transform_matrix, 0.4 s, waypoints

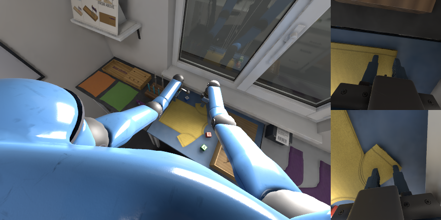R 658 -118 38, 0 0 -100, 97 -25 0, 32. L 638 118 37, 0 0 -100, 96 -26 0, 34. Base. Camera 92 21 826, 45 16 -88, 33 -94 0
right matrix: 0.253 0.968 -0.005 0.658 0.968 -0.253 -0.002 -0.118 -0.003 -0.004 -1.000 0.038; gripper: 0.032
left matrix: 0.264 0.964 -0.003 0.638 0.964 -0.264 -0.002 0.118 -0.003 -0.002 -1.000 0.037; gripper: 0.034
base: 0.000 0.000 0.000

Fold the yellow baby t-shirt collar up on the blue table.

right matrix: 0.224 0.974 -0.004 0.661 0.974 -0.224 -0.002 -0.118 -0.002 -0.003 -1.000 0.036
left matrix: 0.226 0.974 -0.004 0.642 0.974 -0.226 0.000 0.119 -0.001 -0.004 -1.000 0.036; gripper: 0.031
